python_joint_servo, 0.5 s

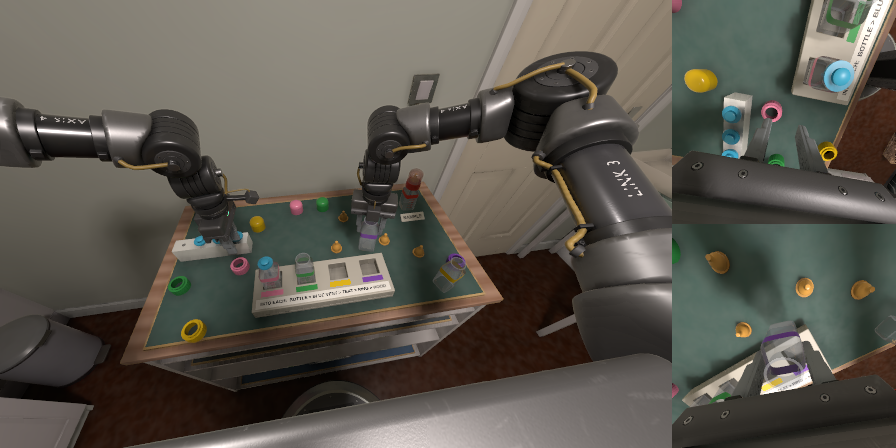R joints 105 20 -114 100 -69 10 6, 529 -165 150, 0 0 -100, -30 -95 0, 49. L joints 110 26 -119 106 -66 13 -102, 515 205 169, 0 0 -100, -100 1 0, 34. Torso joints 754. Base. Camera 128 -11 638, 66 -9 -75, -14 -99 0
right.servo_j([1.833, 0.357, -1.996, 1.744, -1.200, 0.183, 0.106])
right.gripper.move(0.049)
left.servo_j([1.927, 0.448, -2.074, 1.848, -1.153, 0.220, -1.789])
left.gripper.move(0.034)
torso.move(0.754)
base.move(0.000, 0.000, 0.000)

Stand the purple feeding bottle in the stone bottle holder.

right.servo_j([1.821, 0.388, -1.953, 1.949, -1.222, 0.111, 1.270])
right.gripper.move(0.044)
left.servo_j([1.846, 0.542, -2.195, 1.440, -1.117, 0.295, -2.270])
torso.move(0.753)
